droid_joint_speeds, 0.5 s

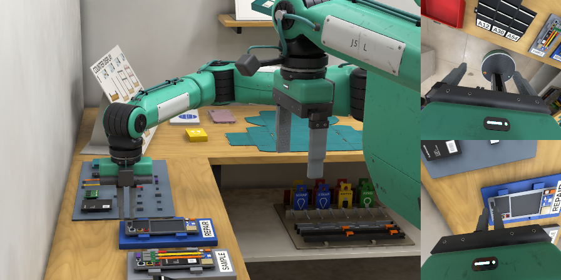R joints 85 50 -88 94 86 -88 144, 624 -301 56, 0 0 -100, -99 16 0, 12. L joints 126 48 -95 116 121 -100 69, 449 203 333, 0 0 -100, 0 -100 0, 110. Torso joints 547. Camera 845 1102 649, -27 -92 -29, -96 28 1

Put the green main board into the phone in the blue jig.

[0.01, 0.20, 0.01, -0.34, 0.05, 0.02, -0.54, 0.56, -0.01, 0.00, 0.00, 0.01, -0.01, 0.01, 0.00, 0.00, 0.003]
